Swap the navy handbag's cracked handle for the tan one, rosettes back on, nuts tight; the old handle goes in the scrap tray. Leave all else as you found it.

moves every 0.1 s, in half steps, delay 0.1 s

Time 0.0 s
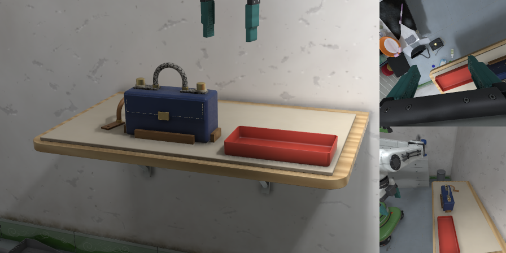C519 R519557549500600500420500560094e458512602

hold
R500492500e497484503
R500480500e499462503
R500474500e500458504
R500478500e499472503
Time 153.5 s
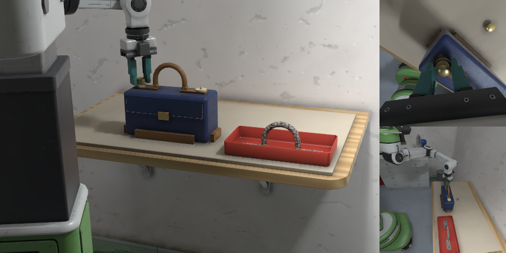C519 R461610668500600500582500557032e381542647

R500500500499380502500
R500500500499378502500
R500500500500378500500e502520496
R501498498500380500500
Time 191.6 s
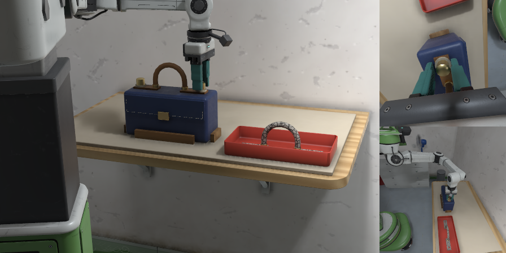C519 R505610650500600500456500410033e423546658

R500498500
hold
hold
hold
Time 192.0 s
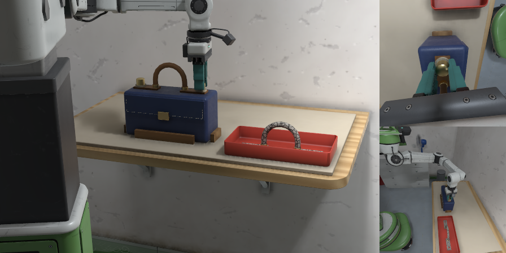C519 R505610650500600500477500403025e423547658

hold
R500500500500550500500e499490502
R500500500500600500500
R500500500500620500500e501482503
R500500500500622500500
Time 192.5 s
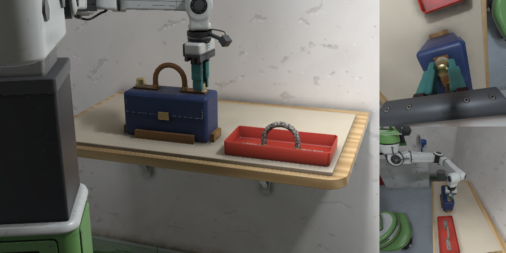C519 R505610650500600500444500417024e423545658

R501500498500622500500e499486502
R501500498500622500500
R501500498500622500500e502492501
R500500500500622500500
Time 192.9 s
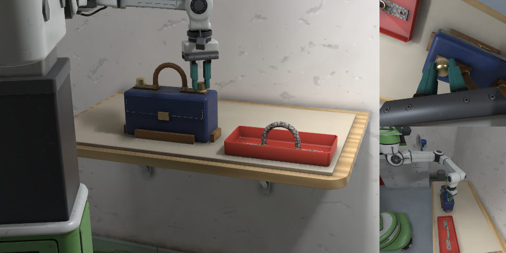C519 R505610650500600500400500491024e423542658

R500500500500622500500e502490501
R498500499500622500500
R498500499500622500500e502490501
R498500499500622500500
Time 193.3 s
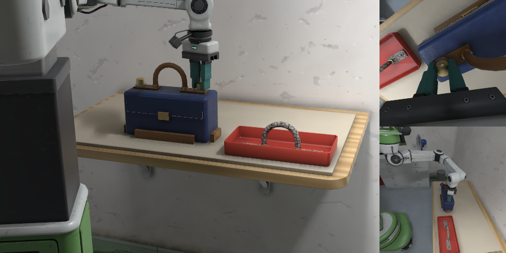C519 R505610650500600500431500573024e424541659

R498500499500622500500e502490501
R498500499500622500500
R498500499501622498500e500492500
R500500500501622498500
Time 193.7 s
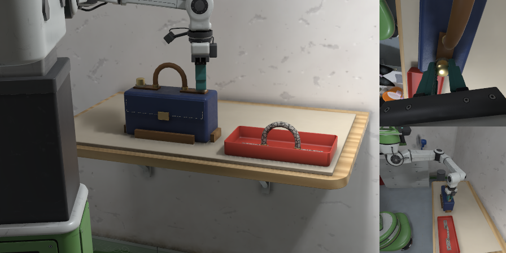C519 R505610650500600500514500599024e424539659

R500500500500622500500e497492501
R499500502500622500500
R499500502500622500500e502490501
R499500502500620500500
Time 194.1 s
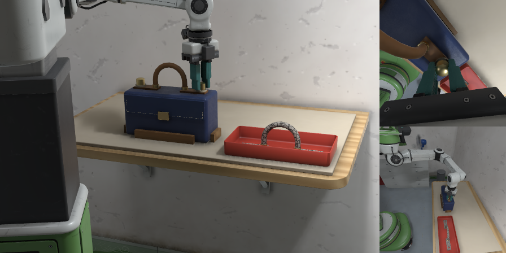C519 R505610650500600500586500551024e424538659

R499500502501620498500
R499500502501622498500e500494500
R500500500500622500500
R500500500501622498500e500494500
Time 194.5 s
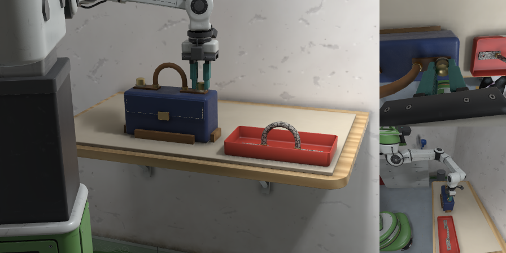C519 R505610650500600500594500465024e424536659

R500500500501622498500
R500500500500614500510
R500500500500572500509e500498500
R500500500500528500500
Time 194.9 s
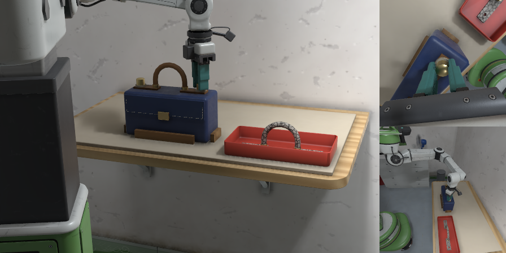C519 R505610650500600500542500409024e424536659

hold
hold
hold
hold
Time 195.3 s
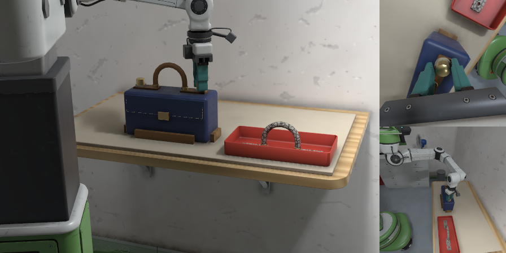C519 R505610650500600500521500402033e424535659

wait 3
R500498500500454500500
R500498500500410500500e500502500
R500500500500394500500
R501500498500392500500e500500500
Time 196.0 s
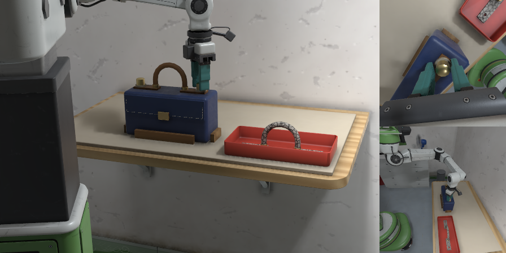C519 R505610650500600500551500414033e424536659

R500498500500390500500
R500498500500390500500e500502500
R500500500500392500500
R500500500500392500500e500500500
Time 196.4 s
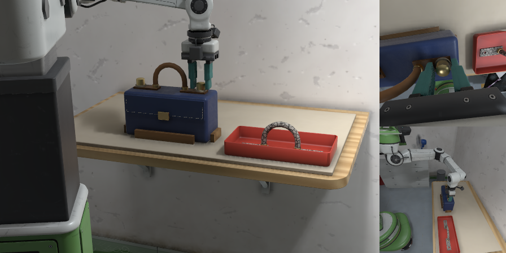C519 R505610650500600500597500477033e424536659

R500500500500392500500
R498500499500392500500
R499500497500390500500e498508499
R500498500500390500500
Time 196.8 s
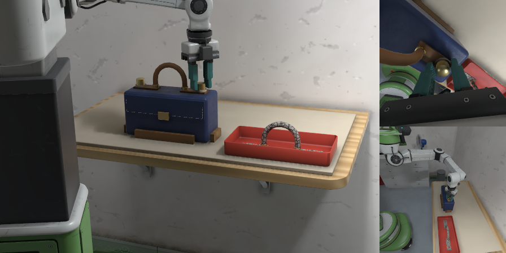C519 R505610650500600500590500544033e424538659

R502500501500392500500e500502500
R500500500500398500500
R501498498499436502500
R501498498500476500500
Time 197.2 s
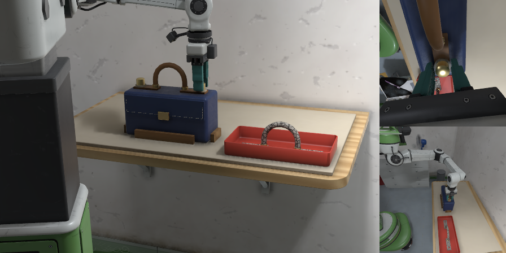C519 R505610650500600500522500598033e424539659

R500500500500496500500
R498500499500500500467
hold
hold
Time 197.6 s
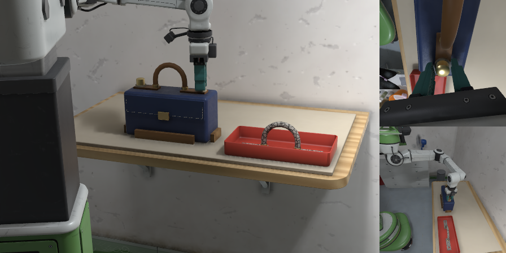C519 R505610650500600500511500599033e424539659

hold
hold
hold
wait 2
R500500500500546500500e502492501
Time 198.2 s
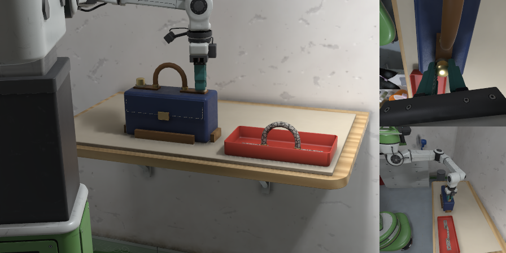C519 R505610650500600500511500599024e424539659

R500500500500590500500
R500500500500606500500e502490501
R500500500500608500500
R500500500500610500500
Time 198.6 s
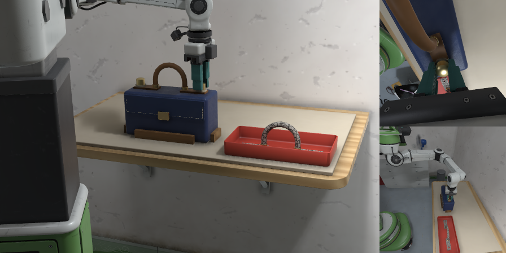C519 R505610650500600500551500586024e424538659

R500500500500608500500e500498500
R500500500500608500500
R500500500500610500500e502490501
R500500500500610500500
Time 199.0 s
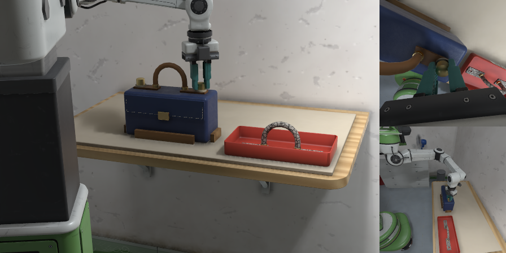C519 R505610650500600500597500524024e424537659

R498500499500608500500
R498500499500608500500e500496500
R498500499500610500500
R500500500500612500500e500494500
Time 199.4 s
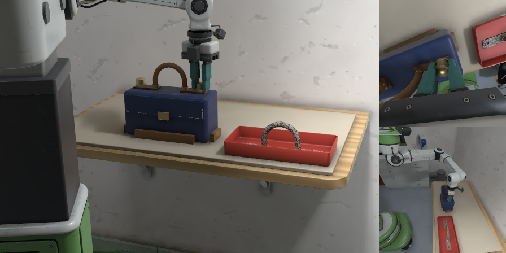C519 R505610650500600500585500447024e424536659

R500500500501606498513
R500500500501568498500
R500500500500526500500
hold
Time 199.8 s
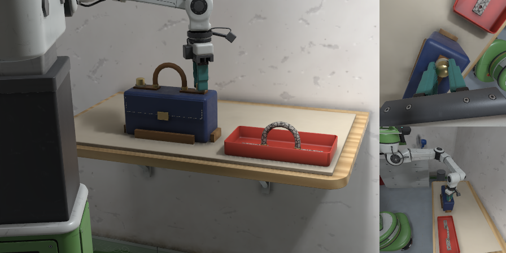C519 R505610650500600500527500404024e424536659

hold
hold
hold
hold
R500480500
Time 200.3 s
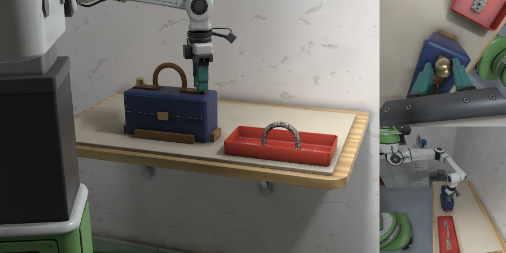C519 R505610650500600500521500402038e424536659

R500460500
R501440498
R503428493500500500540
R514420478500500500540e513454499
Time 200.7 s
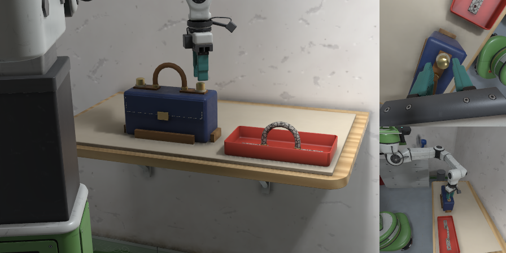C519 R505601650500600500521500402038e424532659

R527420462500500500540e529448497
R540438443500500500540e550460495
R546458433500500500540e557474494
R545474435500500500536
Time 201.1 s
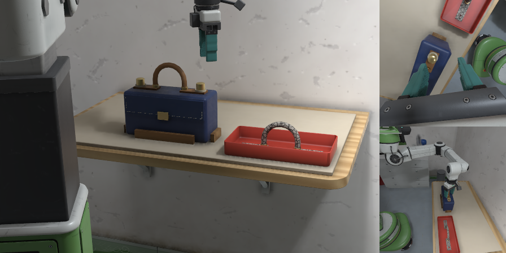C519 R512586641500600500522500402062e429523659

R539482445
R527490462
R519494476
R509498489
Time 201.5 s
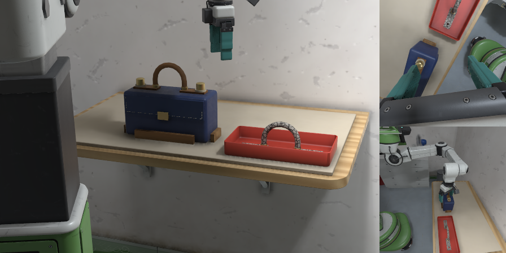C519 R518583631500600501522500402093e440521657

hold
hold
hold
hold
